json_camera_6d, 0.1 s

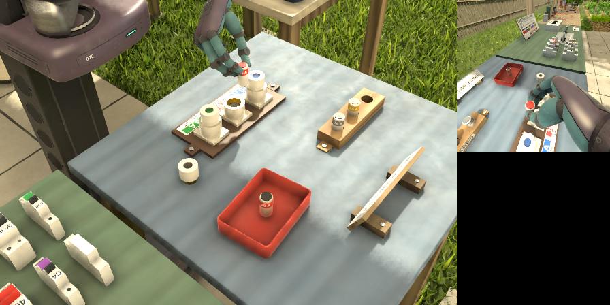R 21 -165 913, 52 81 28, -61 58 -53, 15, tips 15 31 124, 24 62 125, 6 60 126, -10 43 56, -22 42 51. Camera 659, -5 -71 -71
{"arm": {"position": [0.021, -0.165, 0.913], "rotation": [0.596, -0.103, -0.796, -0.614, 0.580, -0.535], "gripper": 0.015, "thumb": [0.015, 0.031, 0.124], "index": [0.024, 0.062, 0.125], "middle": [0.006, 0.060, 0.126], "ring": [-0.010, 0.043, 0.056], "little": [-0.022, 0.042, 0.051]}}

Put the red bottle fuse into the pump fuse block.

{"arm": {"position": [0.004, -0.148, 0.928], "rotation": [0.616, -0.110, -0.780, -0.594, 0.585, -0.552], "gripper": 0.000, "thumb": [0.016, 0.045, 0.121], "index": [0.023, 0.057, 0.123], "middle": [0.006, 0.054, 0.123], "ring": [-0.010, 0.043, 0.055], "little": [-0.021, 0.042, 0.051]}}
